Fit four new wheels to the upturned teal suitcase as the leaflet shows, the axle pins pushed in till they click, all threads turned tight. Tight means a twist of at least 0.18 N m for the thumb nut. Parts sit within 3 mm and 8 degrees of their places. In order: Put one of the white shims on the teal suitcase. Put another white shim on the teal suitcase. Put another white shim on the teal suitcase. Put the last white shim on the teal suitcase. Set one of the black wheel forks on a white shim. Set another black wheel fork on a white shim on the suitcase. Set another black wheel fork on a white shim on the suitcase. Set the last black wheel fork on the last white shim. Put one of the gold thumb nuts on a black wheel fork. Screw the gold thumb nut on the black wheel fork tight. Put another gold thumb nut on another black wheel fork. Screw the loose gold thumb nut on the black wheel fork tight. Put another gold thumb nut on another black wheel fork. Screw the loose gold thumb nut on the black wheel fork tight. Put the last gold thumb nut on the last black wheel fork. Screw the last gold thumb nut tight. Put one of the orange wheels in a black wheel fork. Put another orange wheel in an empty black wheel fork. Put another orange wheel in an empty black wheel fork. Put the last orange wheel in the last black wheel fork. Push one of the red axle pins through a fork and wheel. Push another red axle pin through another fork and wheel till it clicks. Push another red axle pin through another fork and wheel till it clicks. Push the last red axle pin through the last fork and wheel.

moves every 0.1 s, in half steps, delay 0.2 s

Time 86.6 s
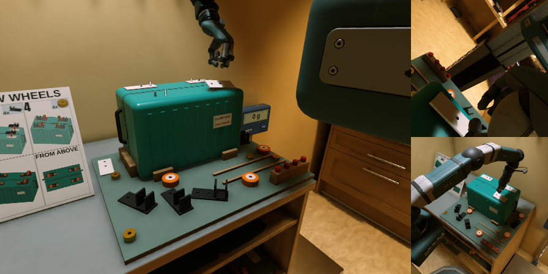C524 R509521431485598489560501420020t516522608i517571609m506544575e530443379

R492504515512458536500t500497500
R491506518512454536500
R491504518513452533500
R491504518515450533500
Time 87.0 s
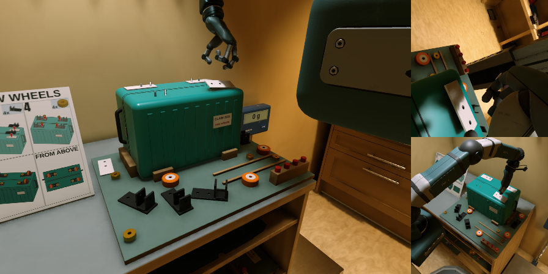C524 R507521434464592489578523442031t515515609i516579609m506544575e533434377

R491504518517448530500
R489504518518448528500
R489504518519448525500
R487504517520446523500
